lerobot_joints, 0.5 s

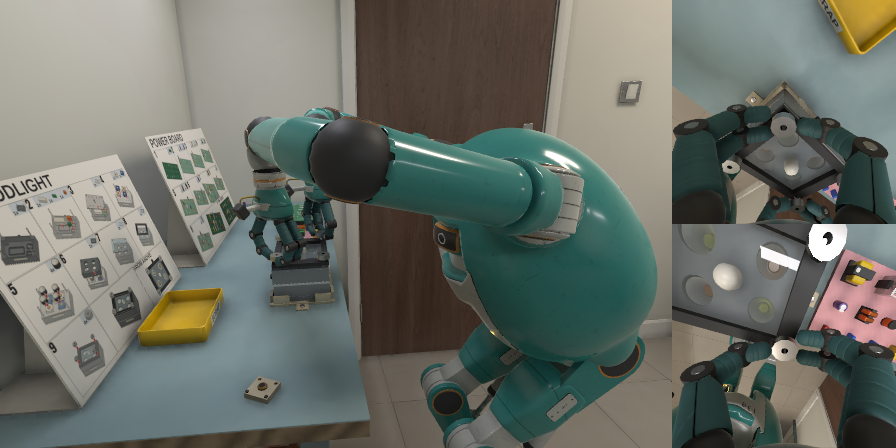R joints 134 58 -79 116 -71 88 -23, 421 -59 89, 0 0 -100, 36 -93 0, 24, tips 0 -21 129, 12 20 131, -12 20 130. L joints 132 55 -81 98 -74 91 26, 511 71 88, 0 0 -100, 70 -71 0, 25, tips 0 22 130, 12 -21 131, -12 -20 131. Torso joints 316. Base. Camera 437 776 365, -6 -96 -28, -100 7 -3
{"right_j1.pos": 134.5, "right_j2.pos": 57.6, "right_j3.pos": -79.4, "right_j4.pos": 116.3, "right_j5.pos": -71.0, "right_j6.pos": 87.7, "right_j7.pos": -23.3, "right_grip.pos": 19, "right_thumb_x.pos": 0.0, "right_thumb_y.pos": -21.2, "right_thumb_z.pos": 129.2, "right_index_x.pos": 11.5, "right_index_y.pos": 20.2, "right_index_z.pos": 130.5, "right_middle_x.pos": -11.5, "right_middle_y.pos": 19.9, "right_middle_z.pos": 130.3, "left_j1.pos": 131.8, "left_j2.pos": 55.1, "left_j3.pos": -80.6, "left_j4.pos": 97.7, "left_j5.pos": -73.8, "left_j6.pos": 90.5, "left_j7.pos": 26.4, "left_grip.pos": 20, "left_thumb_x.pos": 0.0, "left_thumb_y.pos": 21.6, "left_thumb_z.pos": 129.5, "left_index_x.pos": 11.5, "left_index_y.pos": -20.5, "left_index_z.pos": 130.7, "left_middle_x.pos": -11.5, "left_middle_y.pos": -20.3, "left_middle_z.pos": 130.5, "t1.pos": 316.4, "forward.pos": 0.0, "left.pos": 0.0, "turn_left.pos": 0.0}

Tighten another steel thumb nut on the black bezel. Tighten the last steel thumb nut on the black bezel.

{"right_j1.pos": 129.2, "right_j2.pos": 56.6, "right_j3.pos": -73.0, "right_j4.pos": 116.2, "right_j5.pos": -73.3, "right_j6.pos": 92.0, "right_j7.pos": -87.4, "right_grip.pos": 19, "right_thumb_x.pos": 0.0, "right_thumb_y.pos": -21.2, "right_thumb_z.pos": 129.3, "right_index_x.pos": 11.5, "right_index_y.pos": 20.1, "right_index_z.pos": 130.4, "right_middle_x.pos": -11.5, "right_middle_y.pos": 19.7, "right_middle_z.pos": 130.2, "left_j1.pos": 136.0, "left_j2.pos": 55.6, "left_j3.pos": -86.9, "left_j4.pos": 97.8, "left_j5.pos": -70.7, "left_j6.pos": 86.5, "left_j7.pos": 90.7, "left_grip.pos": 19, "left_thumb_x.pos": 0.0, "left_thumb_y.pos": 21.5, "left_thumb_z.pos": 129.5, "left_index_x.pos": 11.5, "left_index_y.pos": -20.6, "left_index_z.pos": 130.6, "left_middle_x.pos": -11.5, "left_middle_y.pos": -20.1, "left_middle_z.pos": 130.4, "t1.pos": 317.5, "forward.pos": -0.1, "left.pos": 0.0, "turn_left.pos": 0.0}
